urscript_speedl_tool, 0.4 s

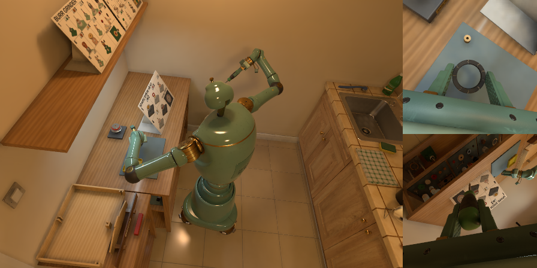R 327 1061 1460, -69 67 -28, -12 -49 -86, 29. L -337 1348 1014, -15 86 48, 96 0 28, 57. Camera 2195, 6 77 64, 100 -7 0

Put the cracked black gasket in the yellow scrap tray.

speedl(in_tool([0.000, 0.000, 0.000, 0.00, 0.00, 0.00]), a=5) # right
rq_move(255) # right
speedl(in_tool([-0.202, -0.109, -0.126, 0.12, 0.00, -0.24]), a=5) # left
rq_move(146) # left
